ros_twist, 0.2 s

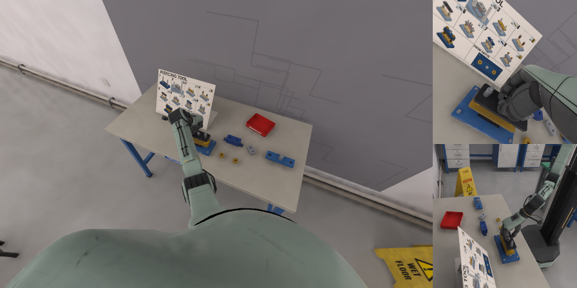R 610 477 929, 0 0 -100, 100 7 0, 7, tips 19 42 148, 31 68 150, 7 67 149, -13 50 70. Base. Camera 94 36 1713, 51 29 -81, 49 -87 0

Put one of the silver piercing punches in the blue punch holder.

twist: {linear: {x: 0.000, y: 0.001, z: 0.005}, angular: {x: 0.00, y: 0.00, z: 0.00}}
gripper: {position: 0.000}
thumb: {thumb_x: 0.001, thumb_y: 0.007, thumb_z: -0.003}
index: {index_x: 0.000, index_y: 0.000, index_z: 0.000}
middle: {middle_x: 0.000, middle_y: 0.000, middle_z: 0.000}
ring: {ring_x: 0.000, ring_y: 0.002, ring_z: -0.005}
cmd_vel: {linear: {x: 0.000, y: 0.000}, angular: {z: 0.00}}
